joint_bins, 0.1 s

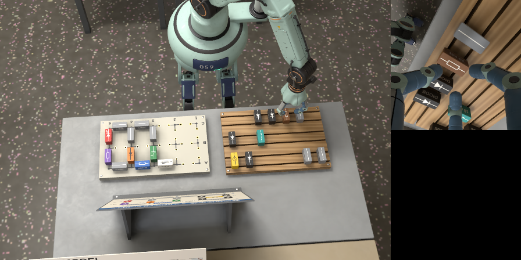R joints -38 26 116 -11 32 44, 325 273 881, 0 -1 -100, 100 6 0, 40, tips 0 -28 147, 25 14 146, -24 14 146. Torso joints 270. Base. Camera 1230 -128 2478, -46 2 -89, 7 100 -1

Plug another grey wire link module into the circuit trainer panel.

123 133 123 128 129 137 72 128 128 128 128 128 128 128 128 128 128 128 128 128
